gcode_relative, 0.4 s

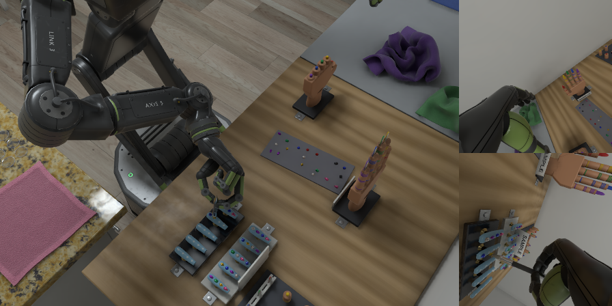R 513 -304 909, 32 -85 -41, 91 39 -11, 1, tips 17 39 107, 18 56 110, 4 55 115, -10 43 56, -22 42 51. L 522 95 1201, 0 0 -100, -100 0 0, 96, tips 15 12 123, 21 -106 124, 4 -106 125, -13 -107 122, -28 -104 102. Base. Camera 834 -586 1757, -38 40 -84, 77 64 -4

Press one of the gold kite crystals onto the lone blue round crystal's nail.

T1 G91 G1 X0.0 Y1.3 Z-5.9 A0.0 B0.0 C0.0 S0.5
T2 G91 G1 X-0.2 Y0.4 Z0.0
